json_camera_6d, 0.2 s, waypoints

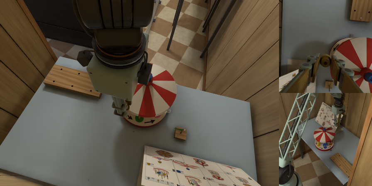R -47 39 492, -5 49 87, 28 -83 48, 31. Camera 733, 5 -48 -88
{"arm": {"position": [-0.047, 0.039, 0.492], "rotation": [-0.960, -0.265, 0.092, 0.276, -0.832, 0.481], "gripper": 0.031}}

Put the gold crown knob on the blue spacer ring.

{"arm": {"position": [-0.015, -0.010, 0.487], "rotation": [-0.942, 0.267, -0.204, -0.332, -0.835, 0.439], "gripper": 0.023}}
